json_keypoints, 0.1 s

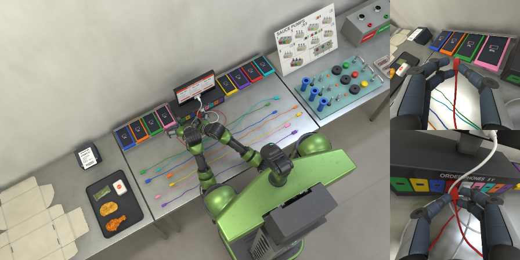R 683 30 822, 83 -25 -50, -9 -94 33, 11, tips 0 -15 146, 12 18 146, -12 10 144. L 646 238 924, 62 60 -50, 46 -80 -39, 9, tips 0 13 146, 12 -18 147, -12 -7 142. Base. Camera -217 350 2608, 42 -13 -90, -47 -88 -10
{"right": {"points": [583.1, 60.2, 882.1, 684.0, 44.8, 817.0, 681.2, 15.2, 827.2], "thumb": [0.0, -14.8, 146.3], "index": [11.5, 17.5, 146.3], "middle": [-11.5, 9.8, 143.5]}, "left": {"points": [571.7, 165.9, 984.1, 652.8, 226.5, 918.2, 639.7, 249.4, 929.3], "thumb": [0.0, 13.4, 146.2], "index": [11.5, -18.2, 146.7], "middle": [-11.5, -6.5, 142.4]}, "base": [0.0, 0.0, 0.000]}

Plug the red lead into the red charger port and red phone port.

{"right": {"points": [586.6, 58.8, 881.1, 687.1, 38.2, 818.1, 685.3, 19.4, 824.6], "thumb": [0.0, 0.2, 140.3], "index": [11.5, 17.2, 146.3], "middle": [-11.5, -17.8, 125.9]}, "left": {"points": [572.1, 166.0, 983.9, 651.2, 230.0, 919.5, 642.1, 246.0, 927.3], "thumb": [0.0, 0.9, 141.2], "index": [11.5, -18.1, 146.8], "middle": [-11.5, 19.5, 124.2]}, "base": [0.1, 0.0, 0.000]}
